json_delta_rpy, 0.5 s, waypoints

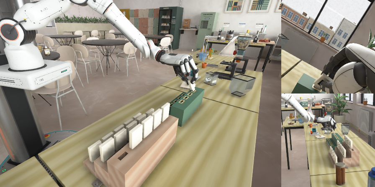R 907 190 147, 55 -9 -83, 77 -33 54, 6, tips 21 50 176, 34 78 177, 8 76 178, -14 61 79, -31 60 72. Base. Camera 838 -606 418, -22 88 -43, 97 26 2

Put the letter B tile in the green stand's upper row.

{"arm": {"position": {"x": 9.8, "y": -3.5, "z": -3.9}, "rotation": {"roll": 0.5, "pitch": 11.1, "yaw": 0.8}, "grip": 0.00, "thumb": {"thumb_x": 1.2, "thumb_y": 27.9, "thumb_z": -10.9}, "index": {"index_x": -3.0, "index_y": -10.6, "index_z": -4.3}, "middle": {"middle_x": -0.6, "middle_y": -12.5, "middle_z": -6.1}, "ring": {"ring_x": -0.5, "ring_y": -0.3, "ring_z": 0.4}, "little": {"little_x": 0.6, "little_y": 0.0, "little_z": 0.0}}}
